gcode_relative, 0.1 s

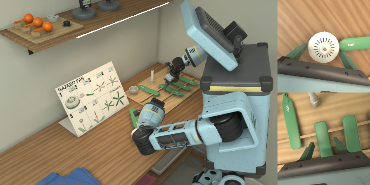R 380 -546 43, 31 -15 -94, -41 -91 1, 64. L 411 -41 36, 33 7 -94, 20 -98 0, 110. Base. Camera 81 1058 1098, 25 -79 -57, -95 -31 0

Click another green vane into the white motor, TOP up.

T1 G91 G1 X0.1 Y-0.3 Z-3.6 A0.0 B0.0 C0.0 S60.2
